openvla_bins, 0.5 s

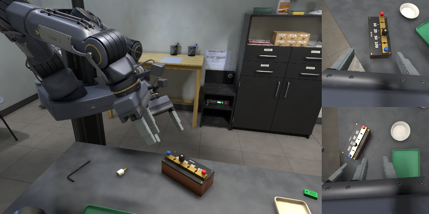R -22 67 514, 42 85 33, -17 43 -89, 34. L 25 87 691, 46 87 -17, -75 28 -59, 94. Camera 1272, 0 -90 -43

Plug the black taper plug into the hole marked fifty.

119 126 119 128 128 128 78 126 119 132 131 129 132 218
